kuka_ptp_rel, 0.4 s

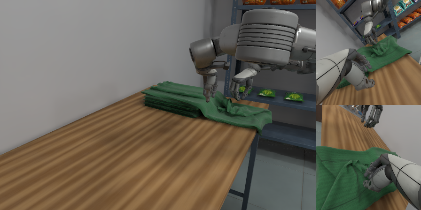R joints 43 55 -49 132 52 -67 30, 551 -118 76, 2 2 -100, 66 75 3, 10, tips 16 37 134, 25 64 136, 6 64 135, -11 64 131. L joints 84 71 -81 115 115 -42 -28, 595 165 154, 2 -7 -100, -20 98 -7, 35, tips 14 -25 134, 25 -76 136, 7 -76 136, -11 -77 131. Torso joints 653. Base. Camera 234 1051 475, 53 -76 -36, -82 -57 0

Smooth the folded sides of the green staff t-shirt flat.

R: PTP_REL {A1 -1.69, A2 -2.19, A3 -1.52, A4 -0.46, A5 -4.87, A6 -0.77, A7 2.85}
R: GRIP(10.7)
L: GRIP(35.3)
